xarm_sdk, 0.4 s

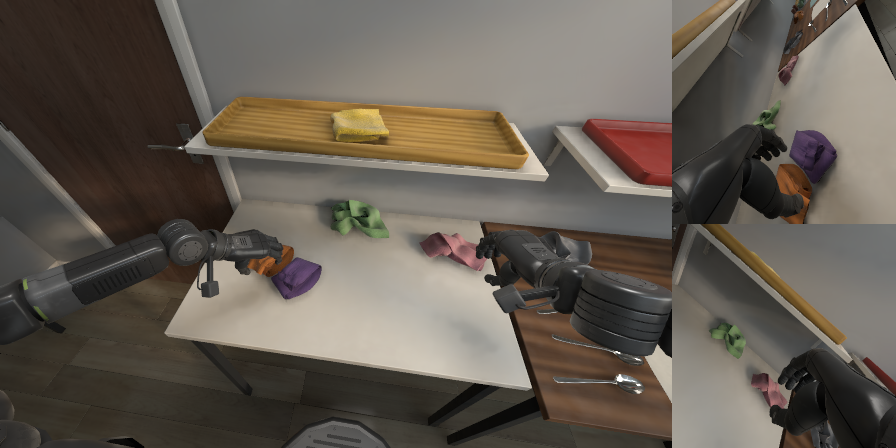R 411 -232 281, 33 6 -94, 93 16 34, 30, tips 15 24 124, 21 69 125, 4 69 125, -13 70 121, -27 71 110. L 448 257 134, 23 4 -97, -54 84 -9, 64, tips 15 -7 124, 21 -86 125, 4 -87 125, -13 -87 121, -27 -89 109. Base. Head 8 46. Camera 71 11 708, 69 10 -72, 14 -99 0
right.set_servo_cartesian([410.8, -231.7, 280.6, 160.2, 0.0, 100.0])
right.set_gripper_position(270)
right.move_thumb(14.8, 23.9, 124.2)
right.move_index(20.9, 69.2, 125.1)
right.move_middle(4.1, 69.4, 125.4)
right.move_ring(-12.7, 70.2, 121.4)
right.move_little(-27.4, 71.5, 109.6)
left.set_servo_cartesian([448.2, 256.7, 133.5, -174.5, 12.7, -146.0])
left.set_gripper_position(565)
left.move_thumb(14.9, -7.4, 124.3)
left.move_index(21.0, -85.9, 125.2)
left.move_middle(4.0, -86.5, 125.3)
left.move_ring(-12.5, -87.1, 121.4)
left.move_little(-27.3, -89.0, 109.1)
base.move(0.0, 0.0, 0.0)
head.move(8.1, 45.9)

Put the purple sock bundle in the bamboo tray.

right.set_servo_cartesian([410.7, -231.5, 280.7, 160.2, 0.0, 100.0])
right.set_gripper_position(273)
right.move_thumb(14.8, 24.0, 124.2)
right.move_ring(-12.9, 70.3, 122.1)
right.move_little(-27.3, 71.5, 109.6)
left.set_servo_cartesian([459.9, 223.7, 123.4, -169.5, 6.1, -136.7])
left.set_gripper_position(562)
left.move_thumb(15.0, -7.4, 124.3)
left.move_index(21.0, -86.1, 125.2)
left.move_middle(4.0, -85.9, 125.3)
left.move_ring(-12.5, -87.1, 121.2)
left.move_little(-27.5, -89.0, 108.7)
base.move(-0.1, 0.0, 0.0)
head.move(8.2, 46.0)
